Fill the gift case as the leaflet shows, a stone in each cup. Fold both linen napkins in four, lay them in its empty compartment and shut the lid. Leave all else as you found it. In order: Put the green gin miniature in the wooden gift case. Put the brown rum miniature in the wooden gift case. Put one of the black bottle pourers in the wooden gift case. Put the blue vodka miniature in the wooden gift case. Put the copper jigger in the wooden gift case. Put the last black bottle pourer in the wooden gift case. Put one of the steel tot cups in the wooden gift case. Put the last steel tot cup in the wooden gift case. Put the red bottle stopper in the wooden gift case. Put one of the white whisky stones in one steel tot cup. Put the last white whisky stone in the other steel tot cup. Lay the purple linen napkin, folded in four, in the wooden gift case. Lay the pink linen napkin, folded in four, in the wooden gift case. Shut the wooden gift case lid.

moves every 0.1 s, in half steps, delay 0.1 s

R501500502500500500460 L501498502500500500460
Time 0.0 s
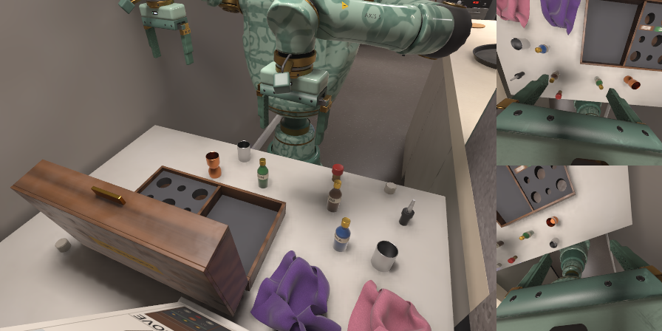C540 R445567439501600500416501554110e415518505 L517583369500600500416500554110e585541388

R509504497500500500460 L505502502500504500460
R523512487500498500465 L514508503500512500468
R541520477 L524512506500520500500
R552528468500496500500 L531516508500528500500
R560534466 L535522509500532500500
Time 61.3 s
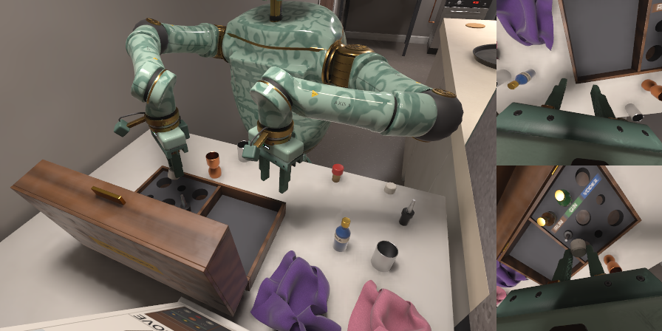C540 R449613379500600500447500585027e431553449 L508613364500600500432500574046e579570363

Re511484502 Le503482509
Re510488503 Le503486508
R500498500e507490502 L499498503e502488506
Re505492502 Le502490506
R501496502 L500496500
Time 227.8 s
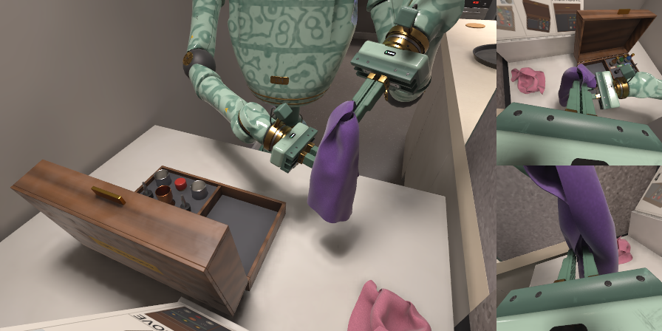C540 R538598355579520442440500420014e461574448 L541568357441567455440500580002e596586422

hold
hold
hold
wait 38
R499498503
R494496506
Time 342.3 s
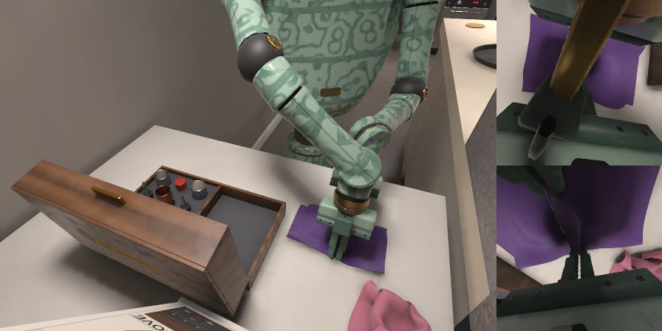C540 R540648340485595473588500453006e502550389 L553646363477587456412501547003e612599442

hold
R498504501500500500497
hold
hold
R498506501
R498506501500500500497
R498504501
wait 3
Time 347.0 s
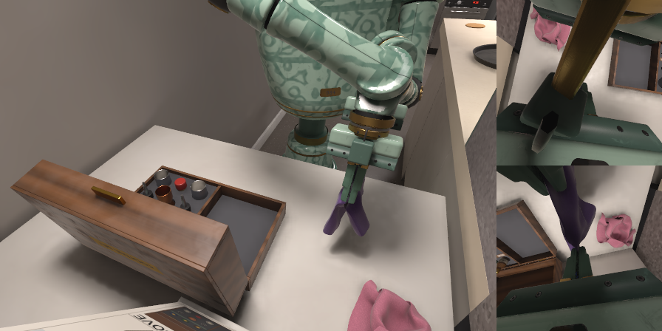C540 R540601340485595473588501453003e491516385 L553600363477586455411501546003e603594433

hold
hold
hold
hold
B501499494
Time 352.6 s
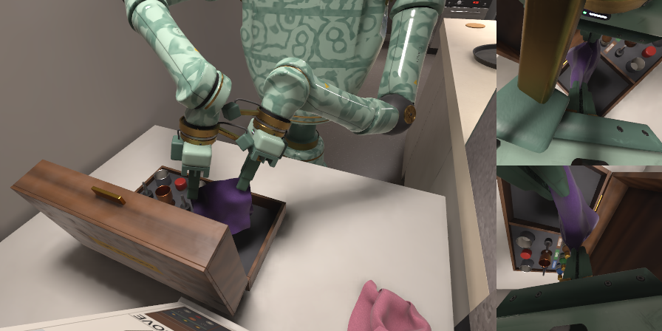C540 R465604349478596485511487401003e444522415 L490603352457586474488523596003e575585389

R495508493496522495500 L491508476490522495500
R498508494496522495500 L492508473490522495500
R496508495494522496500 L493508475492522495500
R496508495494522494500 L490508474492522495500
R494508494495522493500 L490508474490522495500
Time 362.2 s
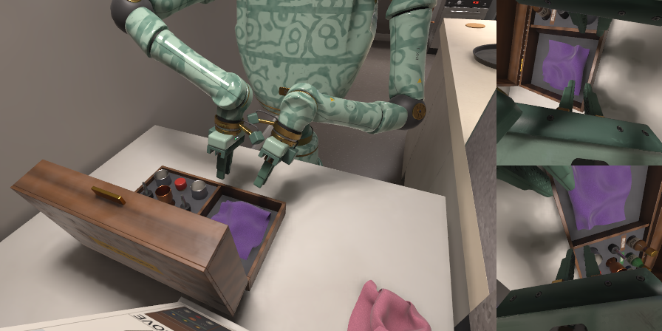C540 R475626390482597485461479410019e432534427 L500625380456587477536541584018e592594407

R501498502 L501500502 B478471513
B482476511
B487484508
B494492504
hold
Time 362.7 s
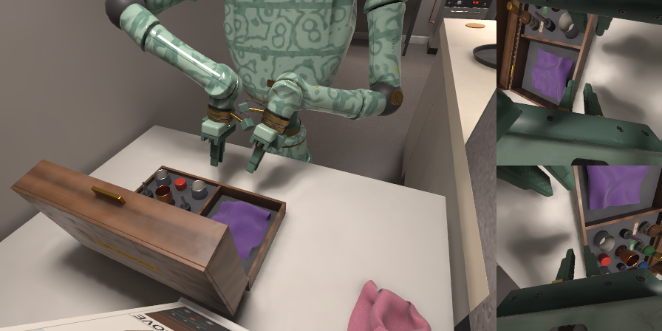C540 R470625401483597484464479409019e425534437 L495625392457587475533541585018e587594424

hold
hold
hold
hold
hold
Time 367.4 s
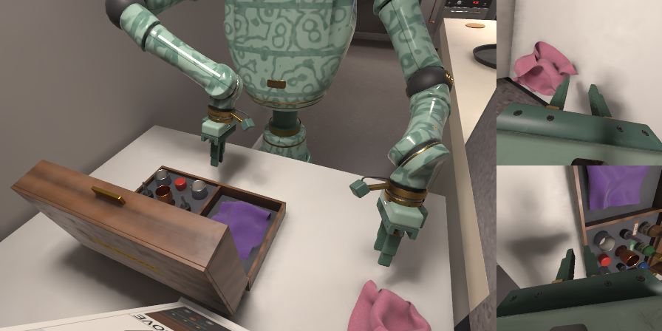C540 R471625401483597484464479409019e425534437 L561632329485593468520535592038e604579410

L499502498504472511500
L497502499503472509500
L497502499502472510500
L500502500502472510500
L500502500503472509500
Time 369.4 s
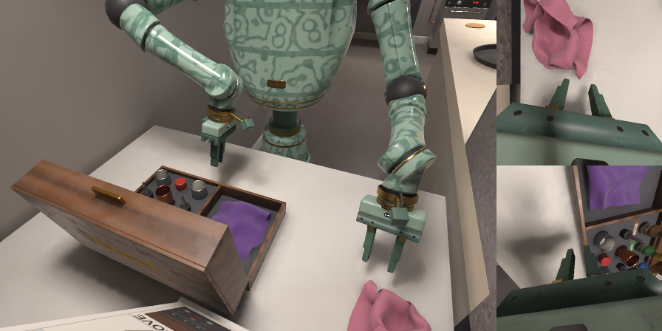C540 R471626401483597484464479409019e425534437 L559636327486591460419512557038e594587416

L499502498502472510500
L500502500502472510500
L497504499503472509500
L497512492503480508500
L494522489500488506500
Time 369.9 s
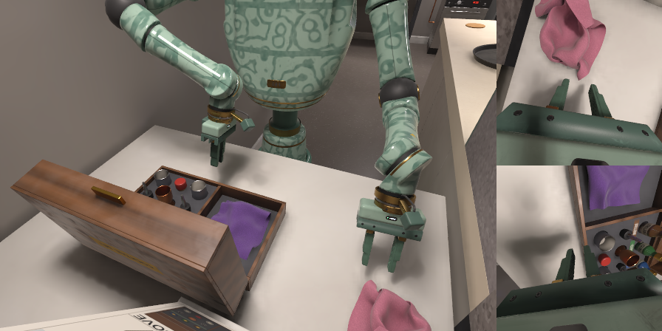C540 R471625401483597484464479409019e425534437 L559637327489591459406503533038e590588416

L496526489
L496524489500498500500
L497512492
hold
hold
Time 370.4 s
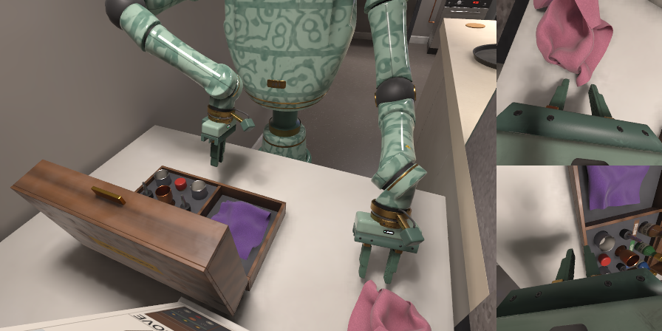C540 R471625401483597484464479409019e425534437 L558643324489591459404500527038e587586414

hold
L501500502
L499504498
L498506494
L498506494
L499508496
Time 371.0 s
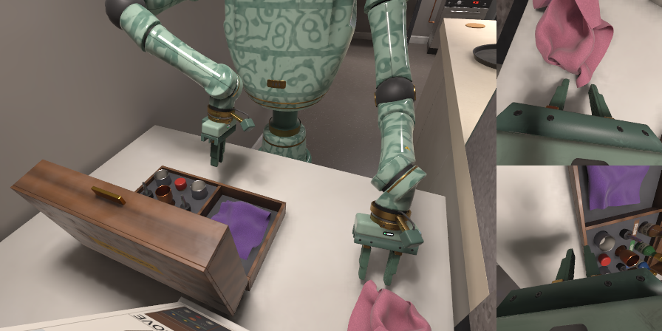C540 R471625401483597484464479409019e425534437 L558643323489591459404500527038e587586413

L499508496
L499508498
L499508498
L500510500
L500510500
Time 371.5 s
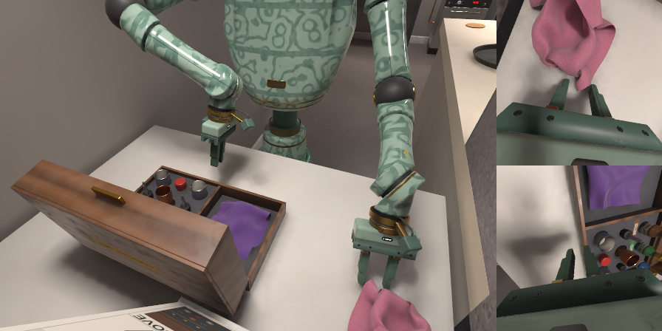C540 R471625401483597484464479409019e425534437 L557646322489591459404500527038e586585412

L500510500
hold
L500500500
hold
hold
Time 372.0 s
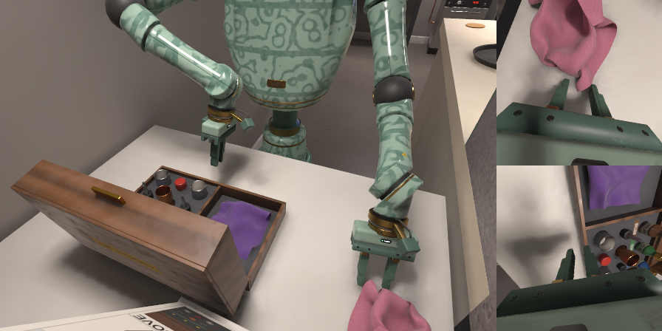C540 R471626401483597484464479409019e425534437 L557647322489591459404501527038e585585412

hold
hold
hold
L501500502
L501500502501500502500
L501502502
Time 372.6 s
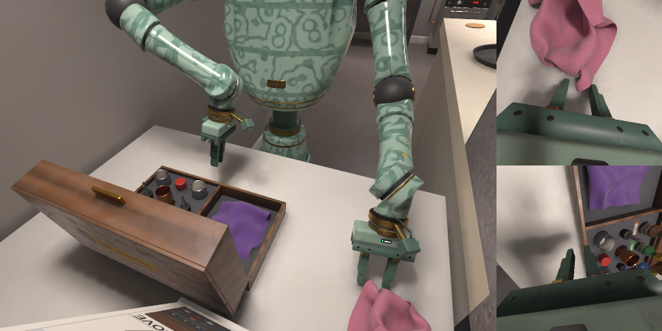C540 R471625401483597484464479409019e425534437 L557647322489591459404500527038e585585412

hold
L501504502
hold
L501504502500500500495
hold
L499502503
hold
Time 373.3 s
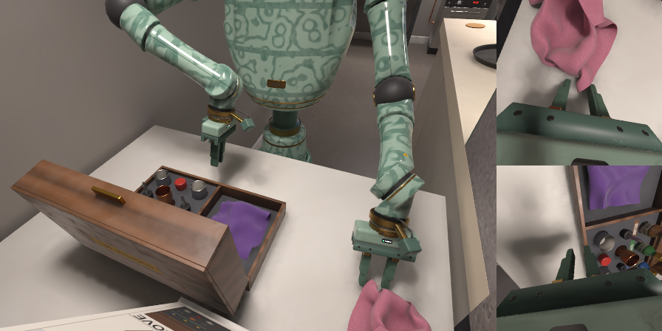C540 R471625401483597484464479409019e425534437 L558647322488590459404500527033e585585412

L499504503503500501494
hold
L497502503501500502494
hold
L496504501500500500495
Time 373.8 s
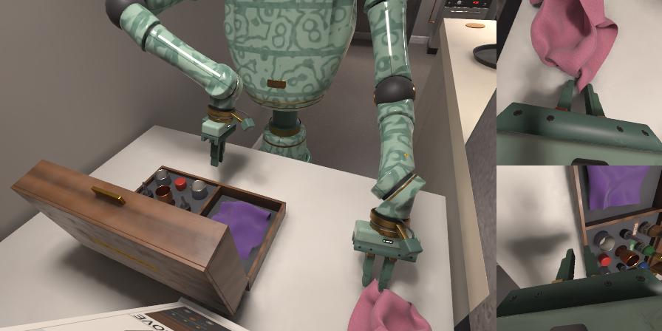C540 R471625401483597484464479409019e425534437 L558647322488590459404500527022e586585412

hold
L496502501503502501494
hold
L496502501500500500495
hold
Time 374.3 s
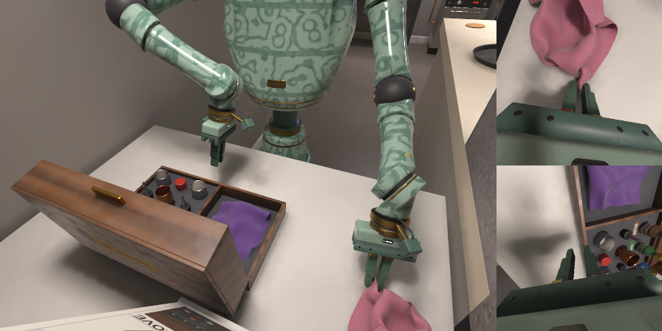C540 R471625401483597484464479409019e425534437 L558647322488591460404500528011e585585412

L496502501501500502505
L498502501501500502500
L500502500500500500497
hold
hold
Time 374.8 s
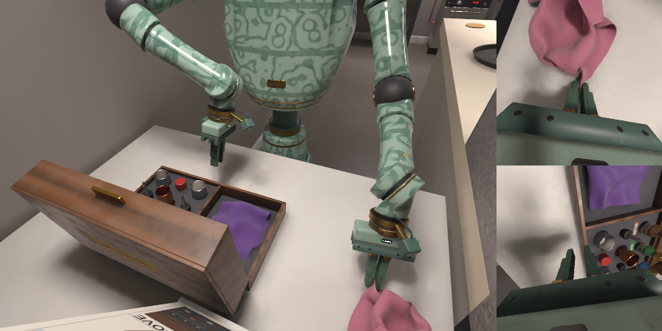C540 R471625401483597484464479409019e425534438 L557647322488591460404500528002e585585412

hold
L500502500500500500497
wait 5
R505496496501500496522 L497484497
R507490491499500492500 L496464495
R512486485499500485500 L495442491
R515484484500500483500 L491430493497502499500
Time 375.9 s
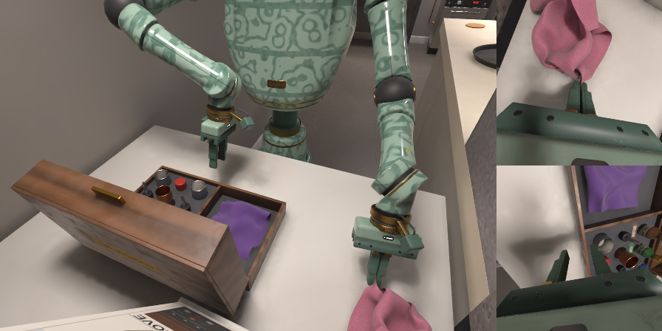C540 R472624399487598484463480409041e424534438 L557642321488591460404500528002e585585412

R515482482500500481500 L490422495496506499500
R515482482500500481500 L489424498494508502500
R515484482500500481500 L487424500494508502500
R517482481500500481500 L487424500494508502500
R517480481500500481500 L485424501494510502500
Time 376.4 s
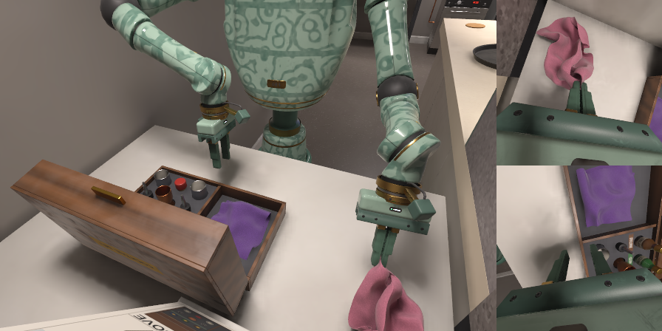C540 R476620394504599484460487409041e420536441 L553621320485589456406500533002e587584411

R517482481500500481500 L486426503494510502500
R517482481500500481500 L489428504494514502500
R517480481500500481500 L489432506493518505500
R515480482498500482500 L490436508493522505500
R515482482498500482500 L491440512493524505500
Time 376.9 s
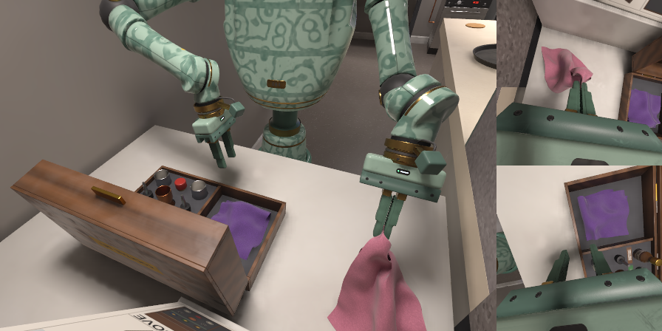C540 R480615389521596483458494409041e418538443 L550602321476585453411500545002e587582409

R515482482500500481500 L492442513494526506500
R517482483500500481500 L492444513494526506500
R517484483498500482500 L492444513493526505500
R515486482496502482500 L492444513493526505500
R513488483494502483500 L492444513494528506500
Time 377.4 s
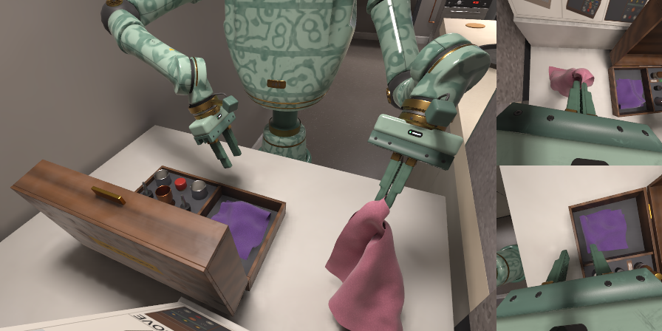C540 R484610383537591482458499409041e417541445 L548587325462581456424500565002e591580407

R513488483491504482500 L493444515493528505500
R514490484491504482500 L493448515491526503500
R514492484492504484500 L495454515489522500500
R514492484490504484500e496512508 L496462512489518493500
R511492483490504484500 L495466510485516488500
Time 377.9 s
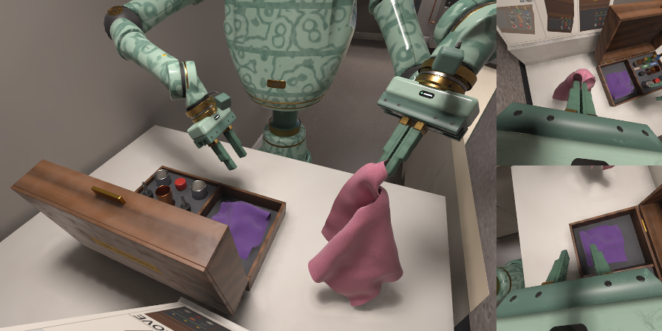C540 R487608378550582474454499411041e416546447 L546573328450577459441504581002e594575404

R511492483490504484500 L497472510484516485500
R512492485490504484500 L497472510484514485500e499494496
R512492485492504484500 L497474510484514485500
R512490485492504484500 L498474511481514483500
R511490483490504484500 L498474511481514483500
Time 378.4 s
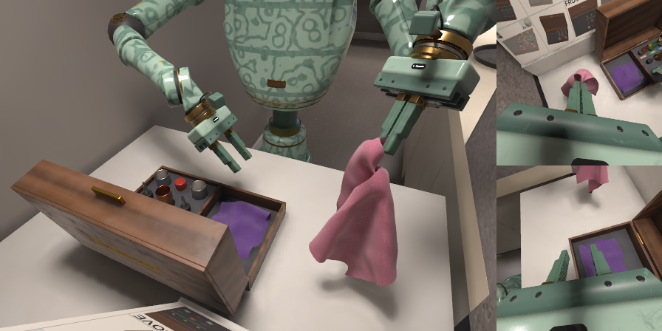C540 R490606374560572465451499413041e416550450 L545565331455577454455525586002e595573402

R511490483489506483500 L497472510482514485500
R514492484489506483500 L497474510484516485500
R512492485490504484500 L497472510484514485500
R512490485492504484500 L497472510482514485500
R511490483492504484500 L497474510481514483500
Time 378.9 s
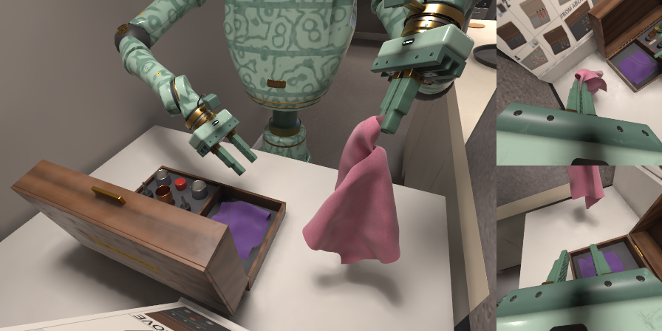C540 R493603369568559456447499415041e417557452 L544558333460575447472544585002e596570400

R512490485490504484500 L497474510483514483500e498494494
R512490485490504484500 L497474510484514485500
R510492486493504486500 L497476510484512486500
R509492488493504488500 L498478507488510490500
R505494492495502491500 L498484507491508493500
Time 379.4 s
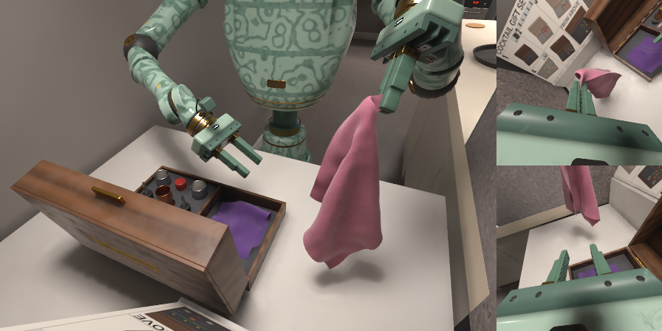C540 R496601365574545450443500417041e420564454 L543552336463572441490560579002e597568399

R504496494495502493500 L498488505494506494500
hold
R500498500 L501498502497502499500
hold
hold
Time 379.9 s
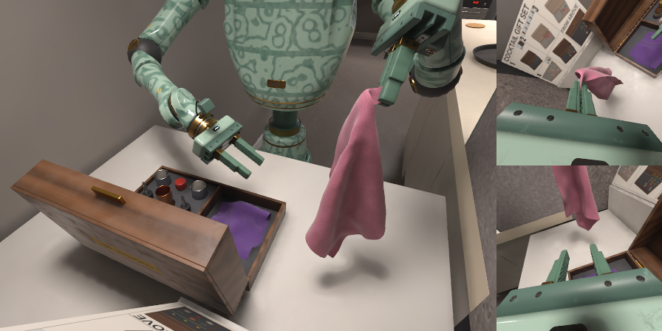C540 R496601364575541448442500418041e422567455 L543550336463570439495564577002e597567399

hold
hold
hold
hold
hold
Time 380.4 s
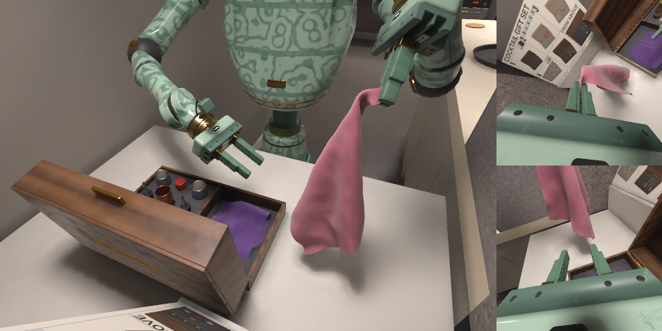C540 R496601364575541448442500418041e422567455 L543550336463570439495564577002e597567399

hold
hold
hold
hold
hold
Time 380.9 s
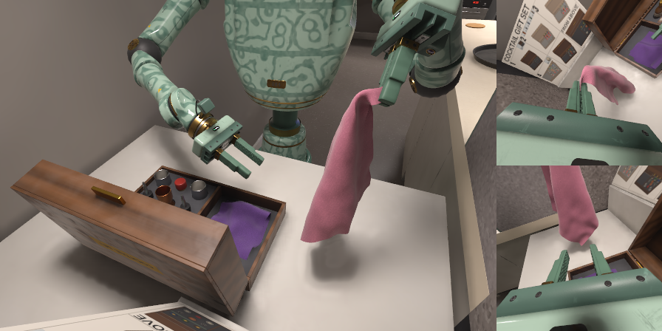C540 R496601364575541448442500418041e422567455 L543550336463570439495564577002e597567399

hold
hold
hold
hold
hold
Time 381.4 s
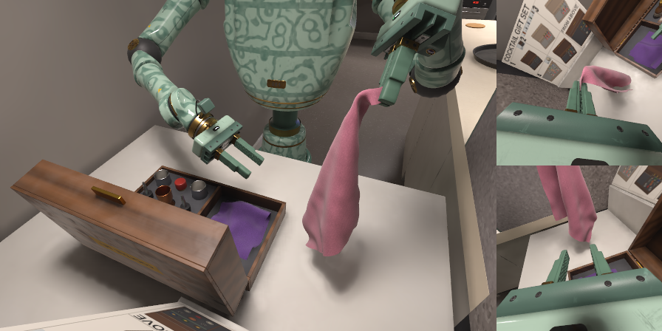C540 R496601364575541448442500418041e422567455 L543550336463570439495564577002e597567399

hold
hold
hold
hold
hold
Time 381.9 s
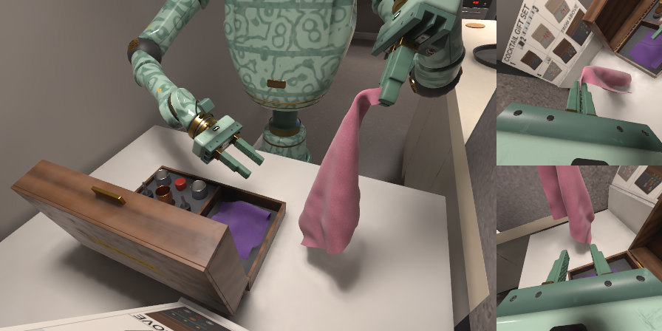C540 R496601364575541448442500418041e422567455 L543550336463570439495564577002e597567399

hold
hold
hold
hold
hold
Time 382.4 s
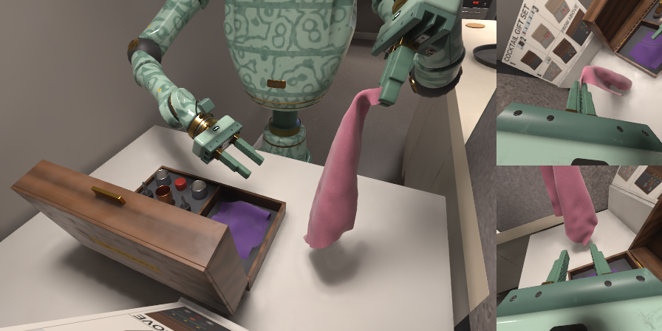C540 R496601364575541448442500418041e422567455 L543550336463570439495564577002e597567399

hold
hold
hold
hold
hold
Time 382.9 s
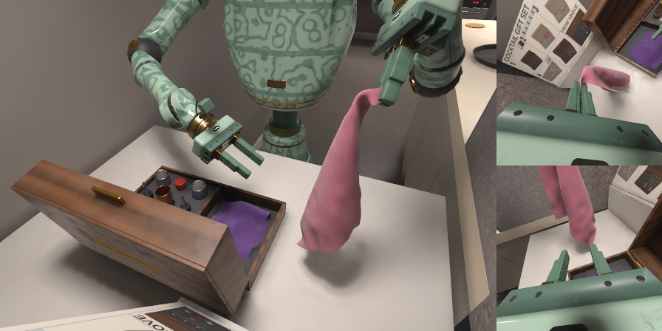C540 R496601364575541448442500418041e422567455 L543550336463570439495564577002e597567399

hold
hold
hold
hold
hold
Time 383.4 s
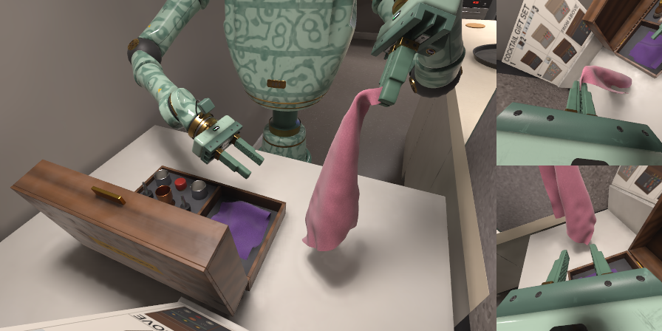C540 R496601364575541448442500418041e422567455 L543550336463570439495564577002e597567399

hold
hold
hold
hold
hold
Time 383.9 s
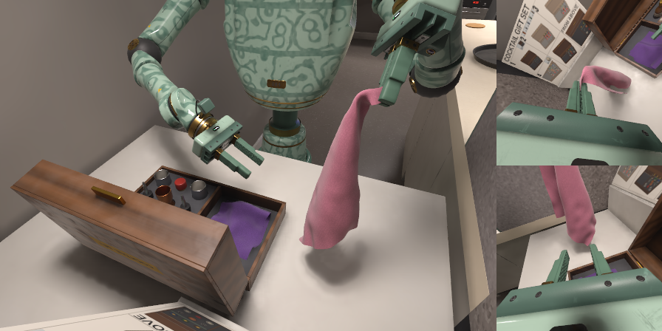C540 R496601364575541448442500418041e422567455 L543550336463570439495564577002e597567399

hold
hold
hold
hold
hold
